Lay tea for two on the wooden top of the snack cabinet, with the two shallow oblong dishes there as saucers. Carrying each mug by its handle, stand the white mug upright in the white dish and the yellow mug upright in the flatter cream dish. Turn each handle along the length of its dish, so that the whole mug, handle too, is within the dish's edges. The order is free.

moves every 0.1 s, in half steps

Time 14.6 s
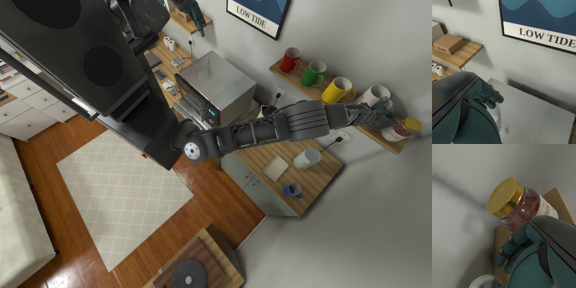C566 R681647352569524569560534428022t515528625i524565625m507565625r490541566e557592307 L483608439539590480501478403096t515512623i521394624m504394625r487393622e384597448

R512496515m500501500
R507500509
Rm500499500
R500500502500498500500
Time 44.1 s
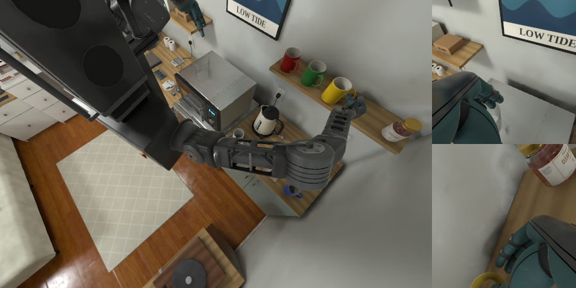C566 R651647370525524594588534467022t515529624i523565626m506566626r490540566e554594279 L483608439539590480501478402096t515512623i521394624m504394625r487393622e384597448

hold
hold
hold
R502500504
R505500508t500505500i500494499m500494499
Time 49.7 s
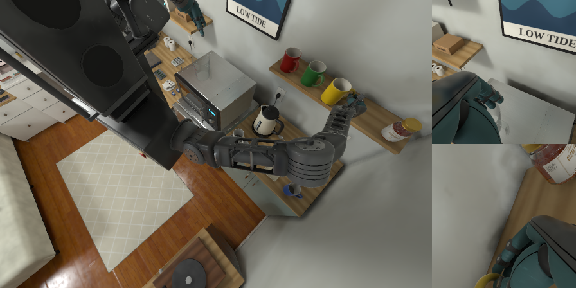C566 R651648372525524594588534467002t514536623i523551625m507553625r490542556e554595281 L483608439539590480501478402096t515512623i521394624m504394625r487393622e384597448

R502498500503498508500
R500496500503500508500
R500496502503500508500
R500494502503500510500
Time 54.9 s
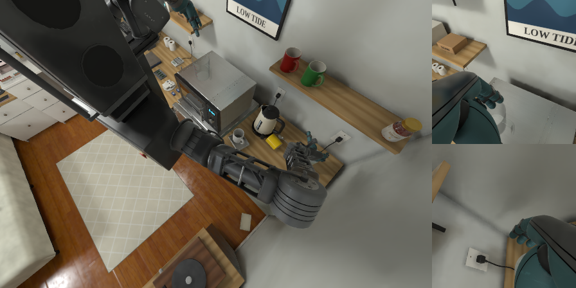C566 R623686331551537577565542437096t515472614i521620615m504620616r487622612e545598260 L477608440539590480501478402096t515512623i521394624m504394625r487393622e376595448

R468598463481504508500t500504502i500497501m500499500e521540506 L462498506
R462596463481502508500t500509504i500495502m500497501 L460500504
R456592462481502508500t501498499i500503499m500502500 L460500504
R450590461479502508500 L458500504
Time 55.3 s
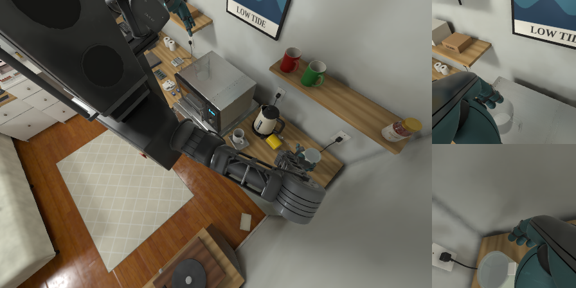C566 R616706323550550571562536430096t515480618i521615617m504618617r487622612e549605261 L470608440539590480501478402096t515512623i521394624m504394625r487393622e369597448

R442584461479502508500m500503499 L458500504
R438580462479500508500i500501499 L458500504
R434576458479500508500 L458500504
R429574457479498508500 L458500506
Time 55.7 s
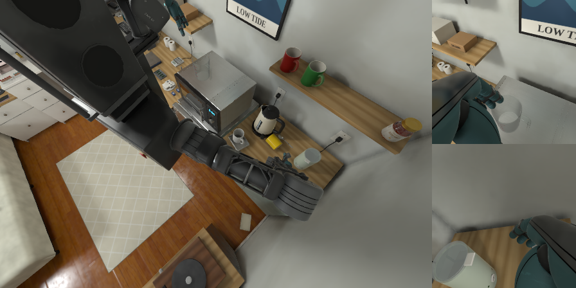C566 R603725313547564561560528425096t515473614i521620615m504621616r487622612e551612262 L460608441540590480501478402096t515512623i521394624m504394625r487393622e361599447

R426570459481498508500 L458502504
R426568459481496508500 L458500504
R423566457481496508500 L458500504
R421562455479496508500 L458500506
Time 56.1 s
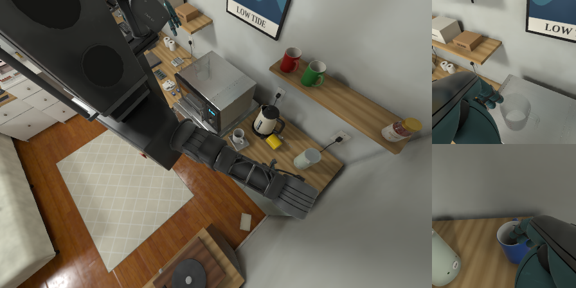C566 R590737306543573554560521423096t515473614i521620615m504621616r487622612e553620263 L453608442540590480501478403096t515512623i521394624m504394625r487393622e354601446

R419560456479496508500 L458500504
R419560456481496510500 L458500504
R419560454481494510500 L458500504
R421558451481494508500 L458500504
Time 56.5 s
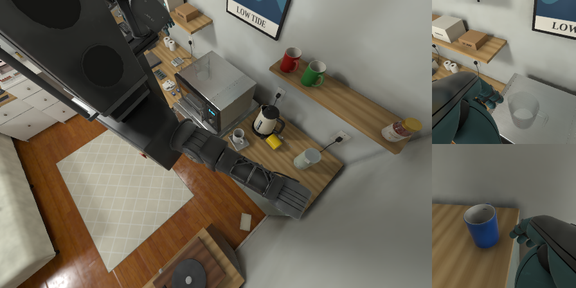C566 R573749296536582544562514423096t515473614i521621615m504621616r487622612e553629262 L444608443539590480501478403096t515512623i521394624m504394625r487393622e346604443

R421558451481492508500 L458500504
R423558451481492508500 L458500504
R425560449481492508500 L458500506
R424560447481490508500 L458500506
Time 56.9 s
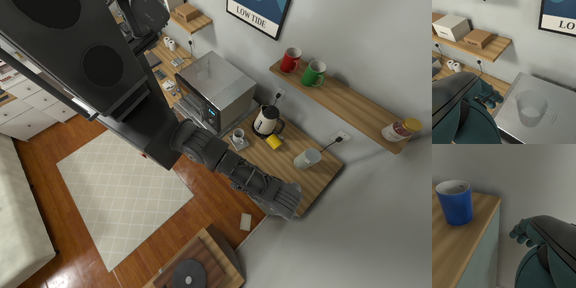C566 R555763285529590533566507425096t515473614i521621615m504621616r487622612e550640261 L435608444540590480501478403096t515512623i521394624m504394625r487393622e339607440

R424560445481490510500 L458500504
R426560443481488510500 L458500504
R428560443481488510500 L458500504
R428560443481488510500 L458500504
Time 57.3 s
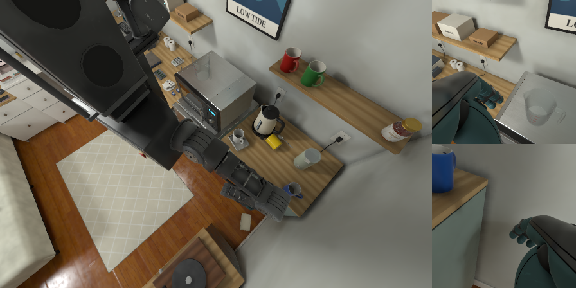C566 R540775273520595523572502431096t515473614i521621615m504621616r487622612e546652260 L427608445539590480501478403096t515512623i521394624m504394625r487393622e332610437

R428558441483486510500e472558501 L462500504
R426556441483486510500 L466500503
R424552441483484510500 L470500503
R420548442483484510500 L470500503
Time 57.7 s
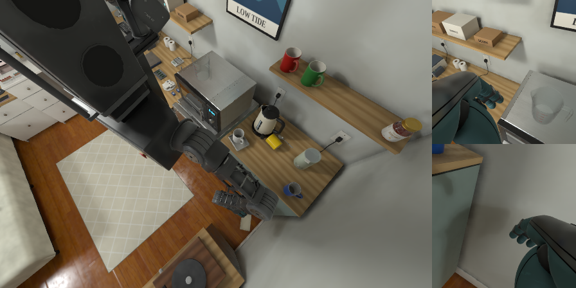C566 R525786261512598513579499438096t515473614i521621615m504621616r487622612e539663260 L420608446539590480501478403096t515512623i521394624m504394625r487393622e326612433

R416540442483484512500 L474500503
R414532446485484512500 L478500502
R419522454487484509500 L482500504
R426514461489486509500 L484500502
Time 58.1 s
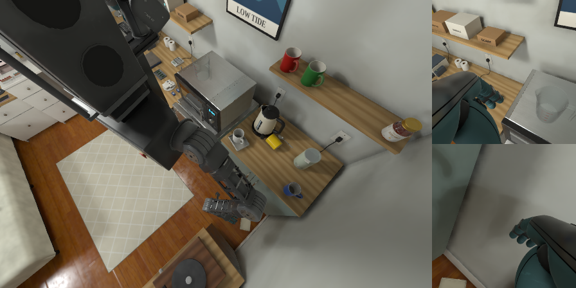C566 R510793251505600505585499447096t515473614i521621615m504621616r487622612e531672258 L415608446539590480501478403096t515512623i521394624m504394625r487393622e323614430

R443506473493490507500 L488500501
R462502482494494505500 L492500501
R481500492
L498500500
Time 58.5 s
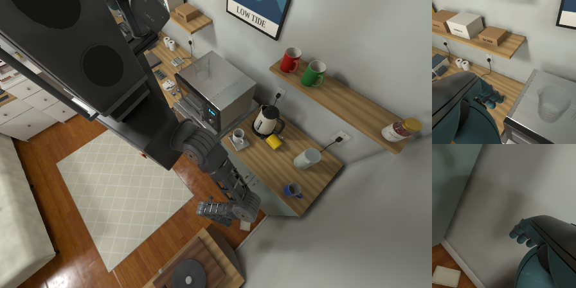C566 R499794245500600500588500453096t515473614i521621615m504621616r487622612e527675258 L413608447539590480501478403096t515512623i521394624m504394625r487393622e321615429

hold
R500500500 L500500500
hold
R500500500500498500500 B499496503
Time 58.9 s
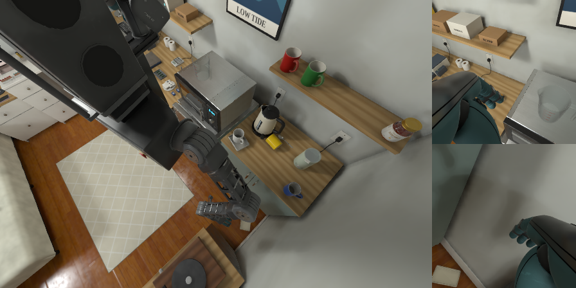C566 R499794246500600500588500453096t515473614i521621615m504621616r487622612e527675258 L413608447539590480501478403096t515512623i521394624m504394625r487393622e321615429

B496486512
B492472523
B488458535
B484447543
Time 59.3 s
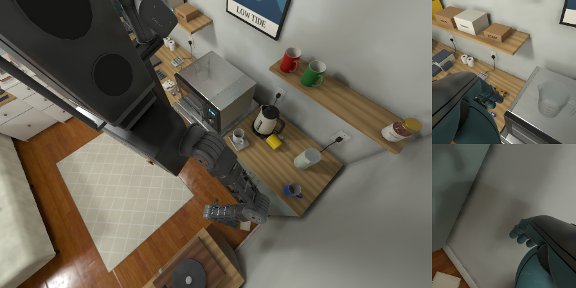C566 R513794242500600500592500460096t515473614i521621615m504621616r487622612e538676256 L413608436541590483508478403096t515512623i521394624m504394625r487393622e322615415

B481441550
B478439552
B476441551
B476446546
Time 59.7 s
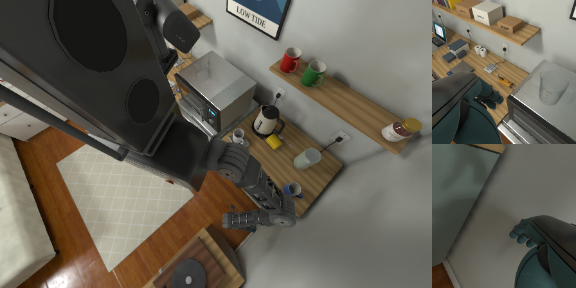C566 R538794235500600500596500472096t515473614i521621615m504621616r487622612e563675253 L414608416543590488520478405096t515512623i521394624m504394625r487393622e327615380

B478456539
B483468530
B489481519
hold
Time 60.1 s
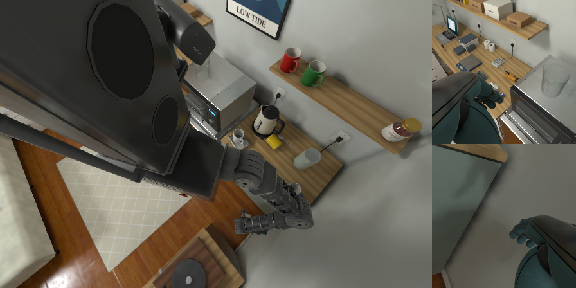C566 R555794232500600500598500480096t515473614i521621615m504621616r487622612e578675251 L415608400544590492529478407096t515512623i521394624m504394625r487393622e332615357

hold
hold
hold
hold
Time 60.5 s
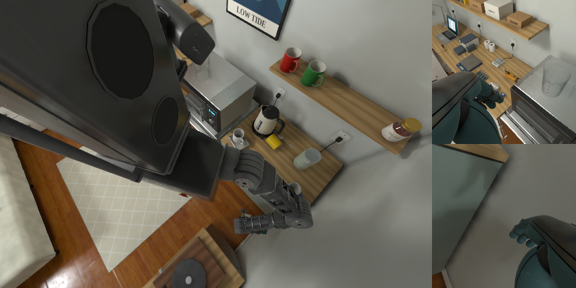C566 R555794232500600500598500480096t515473614i521621615m504621616r487622612e578675252 L415608400543590492529478407096t515512623i521394624m504394625r487393622e332615357

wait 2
R500502500 L500502500
R500508500e500508500 L500508500e500510500
R500518500e500518500 L500518500e500518500
R500526500e502528500 L500526500e500528500
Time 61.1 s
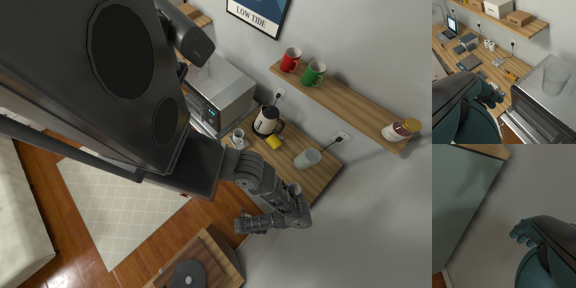C566 R555796232500600500598500480096t515473614i521621615m504621616r487622612e578677251 L415611400543590492529478407096t515512623i521394624m504394625r487393622e332617357

R500532500e502534500 L500532500e500534500
R500540500e500540500 L500540500e500542502
R500546500e498544500 L500546500e498544498
R500554500e494550501 L500554500e497548494
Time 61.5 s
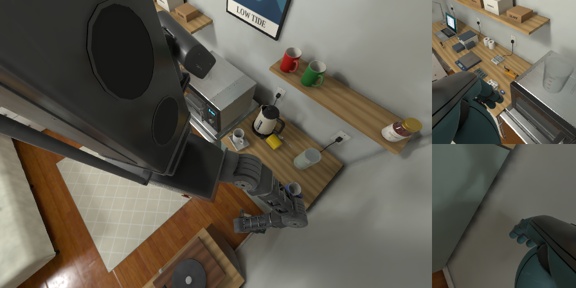C566 R555805232500600500598500480096t515473614i521621615m504621616r487622612e578685251 L415619400543590492529478407096t515512623i521394624m504394625r487393622e332624357

R500556500e494552501 L500554500e495548494
R500550500e498548500 L500550500e498546498
R500546500e500546500 L500546500e500546498
R500544500e502544500 L500546500e500546500
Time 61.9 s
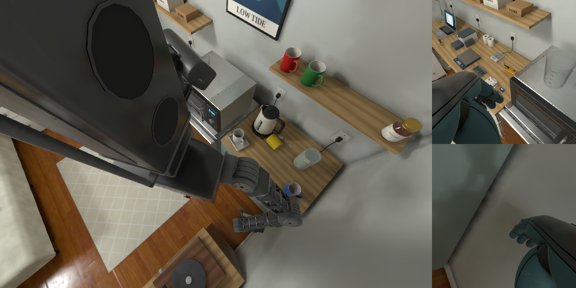C566 R555815232500600500598500480096t515473614i521621615m504621616r487622612e577695252 L415629400543590492529478407096t515512623i521394624m504394625r487393622e331634356

R500544500e500546500 L500546500e500546500
R500544500e500544500 L500544500e500546500
R500544500e500544500 L500542500e500544500
R500542500e502542500 L500542500e500544502
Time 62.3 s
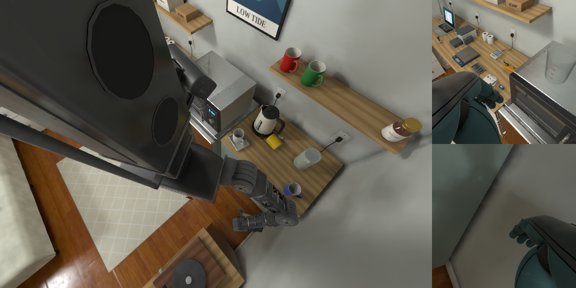C566 R555824232500600500598500480096t515473614i521621615m504621616r487622612e577704252 L415638400543590492529478407096t515512623i521394624m504394625r487393622e331643356

R500544500e500544500 L500544500e500546500
R500544500e500544500 L500544500e500546500
R500544500e500544500 L500544500e500544500
R500542500e502542500 L500542500e500544500
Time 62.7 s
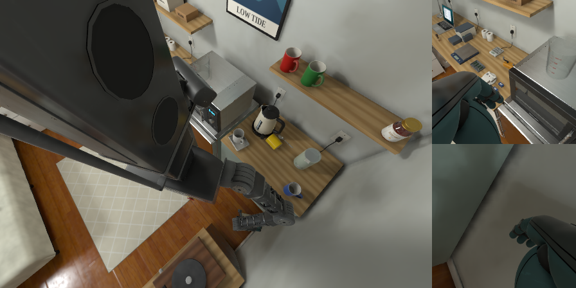C566 R555833232500600500598500480096t515473614i521621615m504621616r487622612e577713251 L415647400543590492529478407096t515512623i521394624m504394625r487393622e331652356

R500544500e500544500 L500546500e500546500
R500544500e500544500 L500546500e500546500
R500544500e500544500 L498544500e500544500
R500542500e502544500 L500540500e500542500
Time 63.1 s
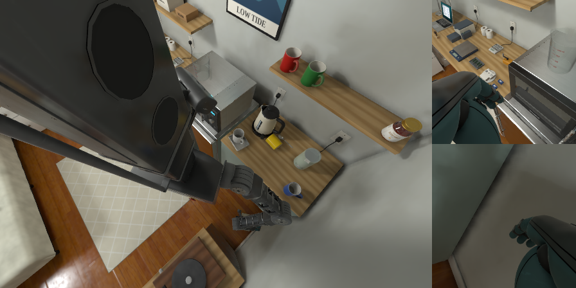C566 R555842232500600500598500480096t515473614i521621615m504621616r487622612e577722251 L415656400543590492529478407096t515512623i521394624m504394625r487393622e331661356

R500546500e500546500 L500544500e500546500
R500548498e498548500 L500548500e500546500
R500546500e500544500 L500546500e500546500
R500544500e500544500 L500544500e500544500
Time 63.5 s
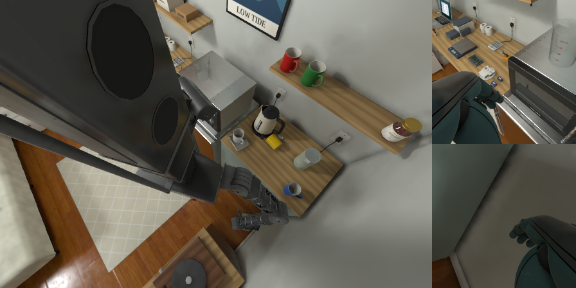C566 R555851232500600500598500480096t515473614i521621615m504621616r487622612e577731251 L415665400543590492529478407096t515512623i521394624m504394625r487393622e331670356

R500542500e502542500 L500542500e500544502
R500542500e502544500 L500544500e500544500
R500546500e500546500 L500546500e500546500
R500546500e500546500 L500544500e500546500
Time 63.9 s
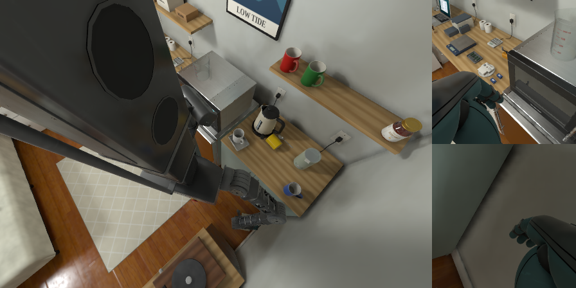C566 R555860232500600500598500480096t515473614i521621615m504621616r487622612e577740251 L415674400544590492529478407096t515512623i521394624m504394625r487393622e331679356

R500548500e498546500 L500548500e500546500
R500544500e500544500 L500544500e500544500
R500544500e500544500 L500544500e500544500
R500544500e500544500 L500542500e500544500
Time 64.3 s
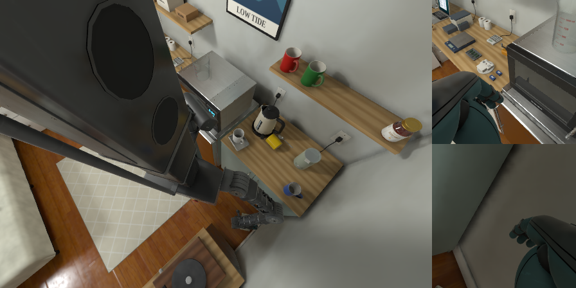C566 R555869232500600500598500480096t515473614i521621615m504621616r487622612e577749251 L415683400544590492529478407096t515512623i521394624m504394625r487393622e331688356

R500544500e500544500 L500546500e500544500
R500540500e502542500 L500542500e500544502
R500534500e506538499 L500536500e502542504
R500528500e508534499 L500528500e505536506
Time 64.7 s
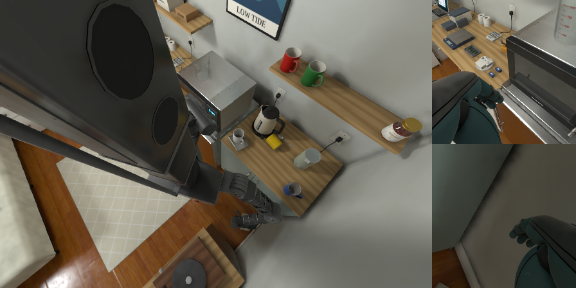C566 R555877232500600500598500480096t515473614i521621615m504621616r487622612e578757251 L415691400543590492529478407096t515512623i521394624m504394625r487393622e332696356

R500522500e504524500 L500520500e502524504
R500512500e500514500 L500512500e500514502
hold
hold
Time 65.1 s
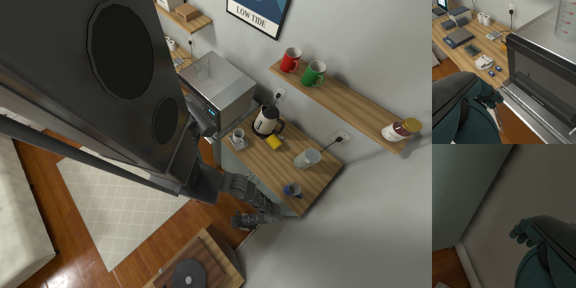C566 R555878232500600500598500480096t515473614i521621615m504621616r487622612e578760251 L415693400543590492529478407096t515512623i521394624m504394625r487393622e332700357

R500502500
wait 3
R500504500 L500504500
R500510500e500510500 L500510500e500508500
R500518500e500518500 L500518500e500518500
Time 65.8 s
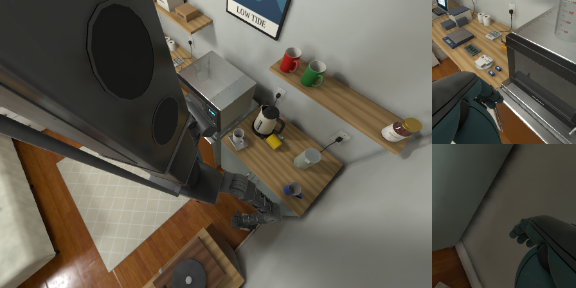C566 R555879232500600500598500480096t515473614i521621615m504621616r487622612e578761251 L415694400543590492529478407096t515512623i521394624m504394625r487393622e332700357

R500526500e502526500 L500526500e500528502
R500532500e502532500 L500532500e500534502
R500540500e500542500 L500540500e500540500
R500548500e498546500 L500546500e500544498
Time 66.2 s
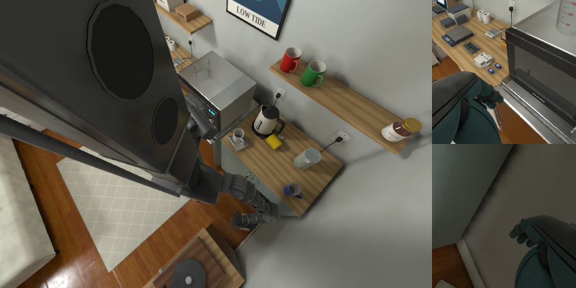C566 R555885232500600500598500480096t515473614i521621615m504621616r487622612e578768251 L415699400543590492529478407096t515512623i521394624m504394625r487393622e332707357

R500554500e496550500 L500554500e498548496
R500554500e496552500 L500556500e498550496
R500552500e498550500 L500552500e498550498
R500550500e498548500 L500550500e500548498
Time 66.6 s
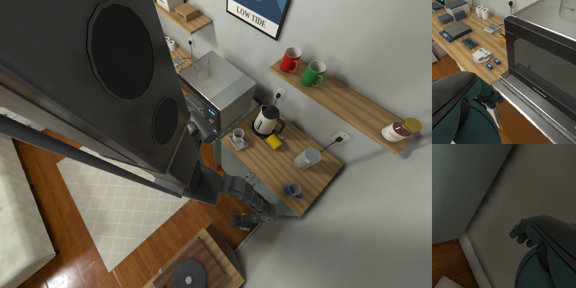C566 R555897232500600500598500480096t515473614i521621615m504621616r487622612e577778251 L415711400543590492529478407096t515512623i521394624m504394625r487393622e332717356

R500548500e498546500 L500548500e500546498
R500542500e502542500 L500544500e500544500
R500542500e502544500 L500542500e500544502
R500544500e500546500 L500544500e500546500
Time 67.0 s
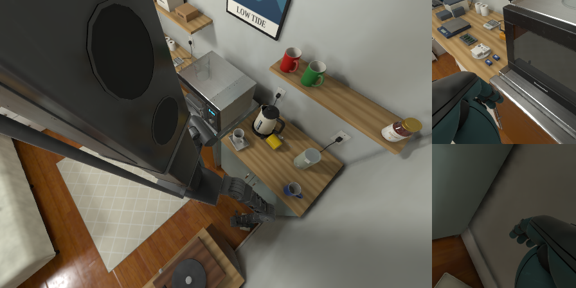C566 R555906232500600500598500480096t515473614i521621615m504621616r487622612e577787251 L415720400543590492529478407096t515512623i521394624m504394625r487393622e331726356

R500548500e498548500 L500548500e500546498
R500546500e500546500 L500546500e500546500
R500548500e500546500 L500546500e500546500
R500544500e500544500 L500544500e500546500
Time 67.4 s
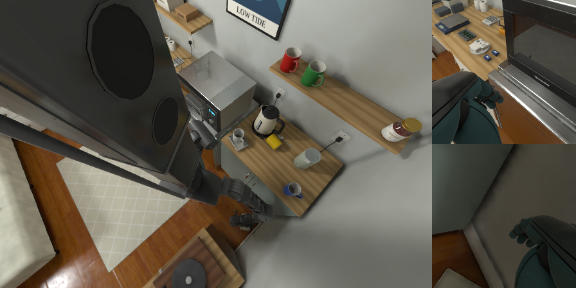C566 R555914232500600500598500480096t515473614i521621615m504621616r487622612e577796251 L415728400543590492529478407096t515512623i521394624m504394625r487393622e331735356

R500544500e500544500 L500544500e500544500
R500542500e502542500 L500542500e500544500
R500546500e500546500 L500546500e500546500
R500544500e500546500 L500546500e500546500
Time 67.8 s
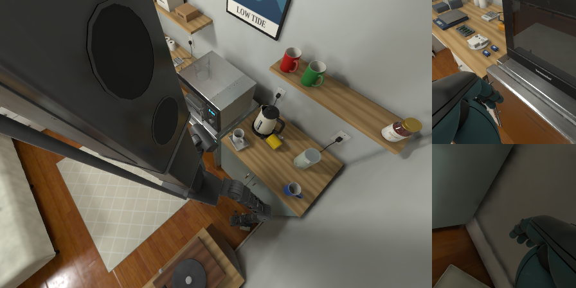C566 R555924232500600500598500480096t515473614i521621615m504621616r487622612e577805251 L415738400543590492529478407096t515512623i521394624m504394625r487393622e331744356

R500546500e500546500 L500548500e500546500
R500544500e500544500 L500544500e500546500
R500544500e500544500 L500542500e500544500
R500544500e500544500 L500544500e500544500
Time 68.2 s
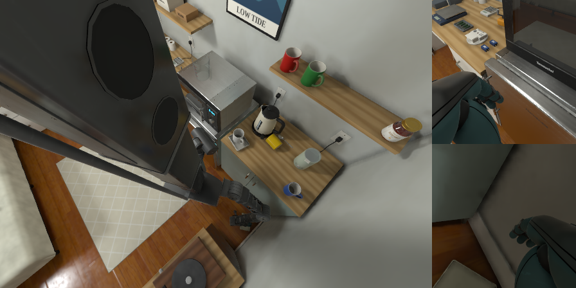C566 R555932232500600500598500480096t515473614i521621615m504621616r487622612e577814251 L415746400544590492529478407096t515512623i521394624m504394625r487393622e331753356

R500546500e500546500 L500546500e500546500
R500546500e500546500 L500548500e500548500
R500546500e500546500 L500546500e500546500
R500544500e500544500 L500544500e500544500
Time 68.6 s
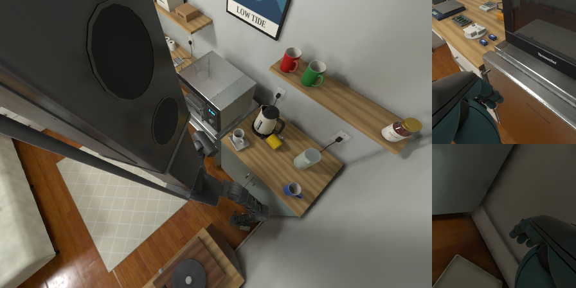C566 R555942232500600500598500480096t515473614i521621615m504621616r487622612e577823251 L415757400543590492529478407096t515512623i521394624m504394625r487393622e331762356

R500542500e500544500 L500542500e500542500
R500542500e500544500 L500542500e500544500
R500544500e500544500 L500544500e500544500
R500544500e500544500 L500544500e500544500
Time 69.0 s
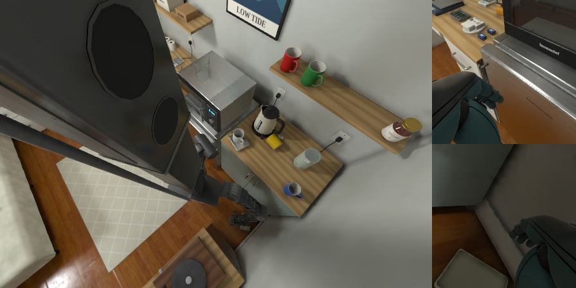C566 R555951232500600500598500480096t515473614i521621615m504621616r487622612e577832251 L415765400544590492529478407096t515512623i521394624m504394625r487393622e331771356

R500546500e500544500 L500546500e500544500
R500546500e500546500 L500544500e500546500
R500542500e502544500 L500542500e502544502
R500534500e506538499 L500534500e503542506
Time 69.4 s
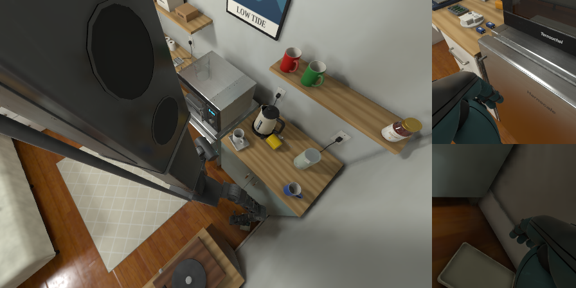C566 R555960232500600500598500480096t515473614i521621615m504621616r487622612e577841251 L415774400543590492529478407096t515512623i521394624m504394625r487393622e332780356

R500526500e506530499 L500528500e505534506
R502518500e504522500 L500518500e502524504
R500510500 L500510500
hold
